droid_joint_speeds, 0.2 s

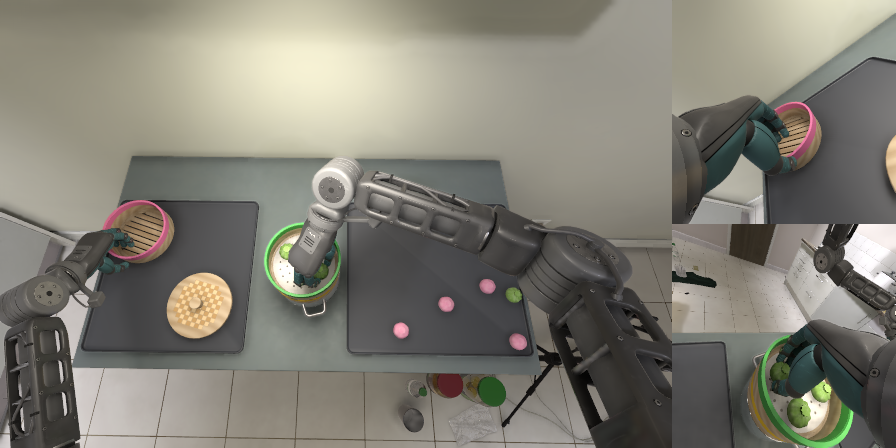R joints 58 18 -81 87 97 -82 -74, 366 34 162, -7 -9 -99, -77 64 0, 28, tips 15 23 125, 24 65 125, 6 67 125, -10 42 56. L joints -20 21 28 104 46 -52 -27, 423 499 86, 15 0 -99, -99 1 -15, 34, tips 15 -22 124, 21 -71 125, 4 -72 125, -13 -72 122. Torso joints 479. Base. Head 0 69. Camera 216 0 817, 36 0 -93, 0 -100 0

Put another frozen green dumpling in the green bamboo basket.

[-0.05, -0.02, -0.02, -0.07, -0.04, 0.03, -0.06, 0.86, 0.000, 0.000, 0.000, 0.000, 0.000, 0.000, 0.000, 0.000, 0.000, 0.000, 0.000, 0.000, 0.00, 0.00, 0.00, 0.00, 0.00, 0.00, 0.00, 0.64, 0.000, 0.000, 0.000, 0.000, 0.000, 0.000, 0.000, 0.000, 0.000, 0.000, 0.000, 0.000, 0.000, 0.000, 0.000, 0.00, 0.00, 0.00]
